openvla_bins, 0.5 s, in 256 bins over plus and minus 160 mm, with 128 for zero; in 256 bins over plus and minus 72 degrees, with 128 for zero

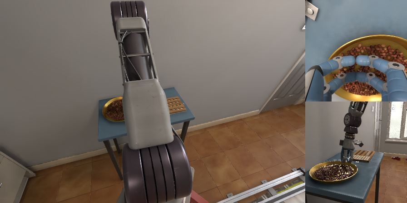R -149 41 959, -15 66 74, -62 52 -59, 0, tips 18 -8 130, 18 8 130, -18 6 131, -18 -6 131. Head -69 42. Camera 706, 0 -75 -66

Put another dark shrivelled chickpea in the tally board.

217 119 129 128 140 138 0 128 128 128 128 128 128 128 128 128 128 128 128 128 128
